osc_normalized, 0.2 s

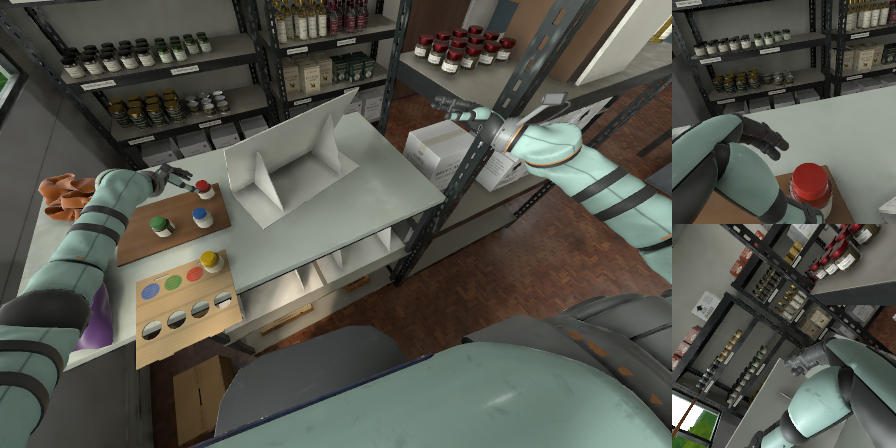R 462 -375 339, 42 90 10, 89 -40 -22, 81, tips 13 -10 103, 18 89 104, 3 90 105. L 696 232 78, 21 -56 -80, -93 -35 0, 63, tips 13 -1 105, 18 -77 106, 3 -76 105. Base. Camera 89 -24 585, 54 -18 -82, -30 -95 1

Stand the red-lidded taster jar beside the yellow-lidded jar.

[0.000, 0.000, 0.000, 0.000, 0.000, 0.000, -1.00, 0.000, 0.000, 0.000, 0.000, 0.000, 0.000, 0.000, 0.000, 0.000, 0.014, -0.034, -0.091, 0.000, 0.000, 0.000, -0.40, 0.001, -0.017, 0.000, 0.000, 0.023, 0.000, 0.000, 0.027, 0.000, 0.000, 0.000, 0.000]
